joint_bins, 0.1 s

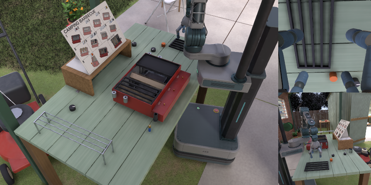R joints -8 91 14 123 0 43 -107, 267 -292 134, 0 0 -100, 91 41 0, 108, tips 0 -63 158, 64 0 158, 0 64 158, -63 0 158. Torso joints 583. Base. Camera 294 1326 1167, 14 -68 -72, -98 -20 -1

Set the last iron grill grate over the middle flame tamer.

134 126 134 123 127 128 127 171 128 128 128 128 128 128 128 128 128 128 128 128 128 128 128 128
